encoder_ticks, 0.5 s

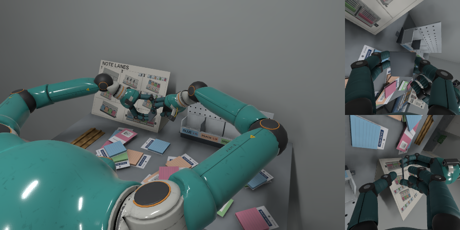R joints 95 52 -73 90 115 -41 -63, 554 38 182, 16 76 -63, -43 63 65, 24, tips 0 -21 146, 12 20 147, -12 20 147. L joints 72 62 -49 103 -96 49 -6, 577 91 157, 43 -62 -65, 30 -58 76, 50, tips 0 34 146, 12 -33 146, -12 -33 146. Torso joints 464. Base. Camera -161 -363 690, 76 36 -54, 43 -90 -1
3124,2634,1221,3075,3353,1578,1328,24,0,-21,146,12,20,147,-12,20,147,2868,2754,1485,3221,957,2601,1975,50,0,34,146,12,-33,146,-12,-33,146,464,0,0,2048

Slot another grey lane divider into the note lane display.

3119,2582,1217,3031,3343,1579,1324,24,0,-21,146,12,20,147,-12,20,147,2868,2754,1485,3221,958,2601,1975,36,0,29,145,12,-30,147,-12,-29,146,464,0,0,2048
